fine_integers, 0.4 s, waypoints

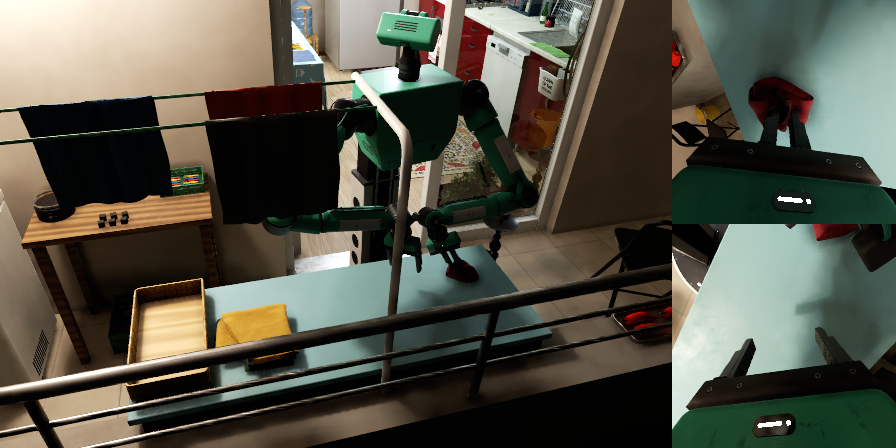R 379 -152 916, 2 20 -98, 81 57 13, 89. L 369 65 841, 35 40 -85, -57 -63 -53, 16. Base. Camera 1483 -902 2013, -75 33 -58, 40 91 1
37874,-15167,91618,-14025,-27172,-2836,8892,36936,6546,84143,-24381,9304,-2570,1619,0,0,0

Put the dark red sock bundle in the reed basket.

37883,-15126,91645,-13946,-27260,-2848,8893,35306,4652,85044,-26233,10014,-1679,1919,-10,6,2
